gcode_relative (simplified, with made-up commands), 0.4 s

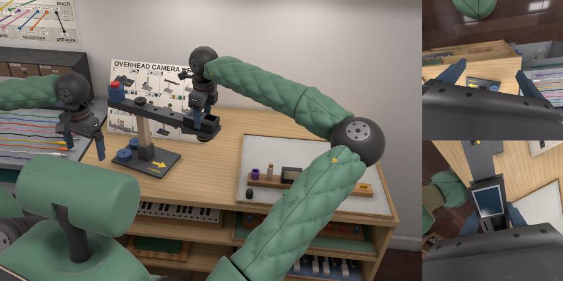R 677 58 256, 0 2 -100, 100 2 1, 58. L 393 301 237, 0 0 -100, 0 100 0, 110. Base. Camera -276 -446 966, 72 36 -59, 45 -89 2

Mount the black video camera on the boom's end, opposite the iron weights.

T1 G91 G1 X1.2 Y3.0 Z-3.6 A-1.7 B0.3 C-0.2 S47.6
